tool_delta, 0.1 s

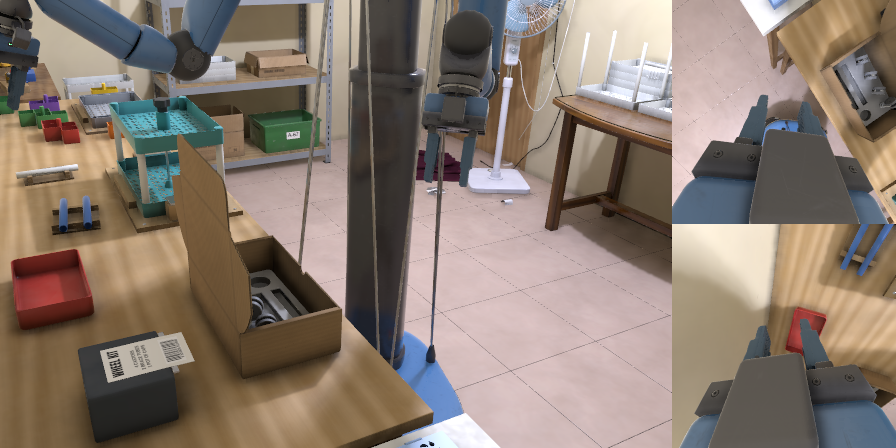R -601 291 1133, -28 95 -11, 63 27 73, 43. L 177 344 930, -13 89 -43, -95 0 30, 43. Base. Camera 617, 1 42 91, 100 -2 0

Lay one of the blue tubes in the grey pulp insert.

R501503502500500501500 L500499500500500500500
